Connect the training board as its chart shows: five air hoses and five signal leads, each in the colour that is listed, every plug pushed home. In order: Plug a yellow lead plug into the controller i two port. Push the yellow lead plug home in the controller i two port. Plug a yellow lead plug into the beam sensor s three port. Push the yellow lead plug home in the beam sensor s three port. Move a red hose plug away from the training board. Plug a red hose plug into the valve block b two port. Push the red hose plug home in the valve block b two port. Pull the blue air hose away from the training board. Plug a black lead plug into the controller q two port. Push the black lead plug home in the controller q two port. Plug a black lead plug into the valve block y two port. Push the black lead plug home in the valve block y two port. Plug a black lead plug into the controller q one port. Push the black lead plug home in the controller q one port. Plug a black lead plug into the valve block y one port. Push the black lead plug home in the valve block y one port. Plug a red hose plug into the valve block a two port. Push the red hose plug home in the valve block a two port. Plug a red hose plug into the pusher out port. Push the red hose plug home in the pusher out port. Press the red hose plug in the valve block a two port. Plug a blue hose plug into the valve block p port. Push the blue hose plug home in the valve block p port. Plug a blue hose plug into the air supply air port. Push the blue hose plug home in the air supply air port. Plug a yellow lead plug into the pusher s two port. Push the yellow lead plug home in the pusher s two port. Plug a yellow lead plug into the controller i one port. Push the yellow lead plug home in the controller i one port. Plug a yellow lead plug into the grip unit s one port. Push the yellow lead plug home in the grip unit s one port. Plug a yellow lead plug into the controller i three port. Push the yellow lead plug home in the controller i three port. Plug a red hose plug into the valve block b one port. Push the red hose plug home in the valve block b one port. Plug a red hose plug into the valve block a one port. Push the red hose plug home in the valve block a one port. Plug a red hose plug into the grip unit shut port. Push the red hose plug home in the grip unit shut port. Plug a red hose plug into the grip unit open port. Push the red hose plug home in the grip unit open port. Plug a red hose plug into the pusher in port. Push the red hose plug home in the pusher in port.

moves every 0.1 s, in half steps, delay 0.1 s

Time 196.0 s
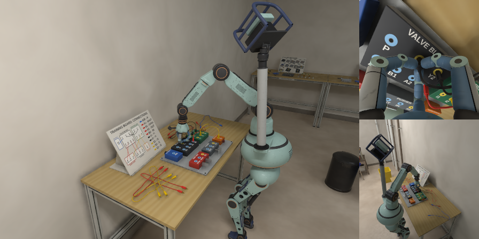C523 R503697605500600500537500593008t500489631i511506632m490505632e564572607

Rt500498500i502501500m498501500
R500496498t500496500i503502500m497502500
R500488500t500494500i505503500m495503500
R500476500i505503500m495503500
R500456502498500500500i502502500m497502500
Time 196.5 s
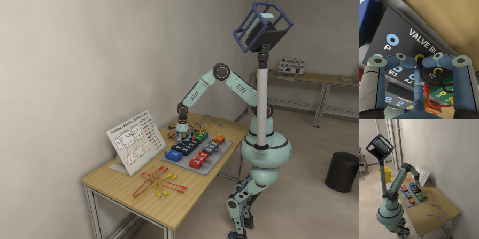C523 R503695604500600500537500593017t500483632i515508632m486508632e565571607

R499438510496500501500
R488436545485504508500
R475446581474506513500t500499501
R465470610472506512500i500500501
R464492620474504511500
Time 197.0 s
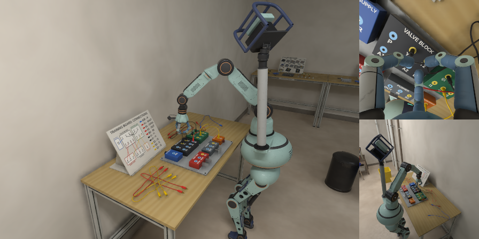C523 R500681613494599489539512591021t500482632i516510632m484509632e571565613

R461502622476504511500
R461504624478504511500
R463510622480504511500
R464518620478504511500
R465536610479504509500
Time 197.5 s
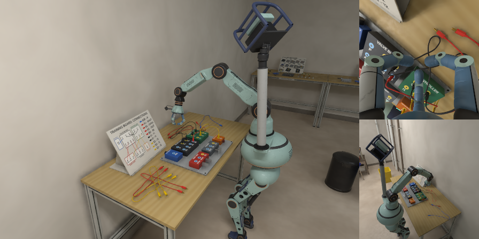C523 R488681649483593467540538584022t500481633i517510633m484509632e566582639

R469552597479504509500
R479552566483502508500
R489548539489502507500
R493564523489504507500
R496578516489504507500
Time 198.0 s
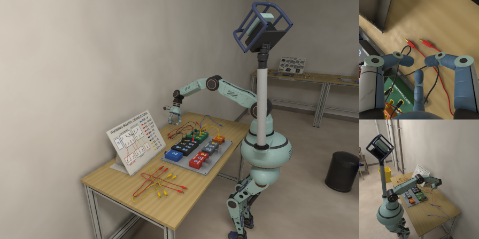C523 R482693668476585453538553576022t500481633i517510633m484509632e562607653

R497556510
R497520504498500502500
hold
hold
R489504490
